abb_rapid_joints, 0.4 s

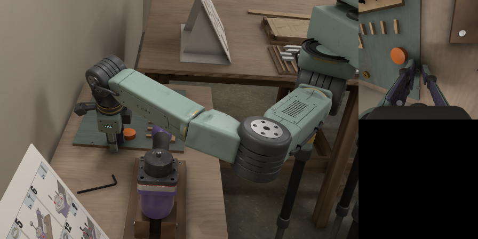R joints -42 93 85 100 70 82 -37, 703 -152 23, -12 -32 -94, 35 87 -34, 18. Torso joints 580. Camera 898 758 666, -32 -79 -52, -94 34 6
MoveAbsJ [-42.0,92.9,84.6,100.4,70.2,82.5,-36.7], vmax, fine, tool0;
g_MoveTo 17.5;
Set_torso [580.4];

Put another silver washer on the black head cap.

MoveAbsJ [-42.0,92.8,84.7,100.4,70.3,82.4,-36.6], vmax, fine, tool0;
g_MoveTo 0.4;
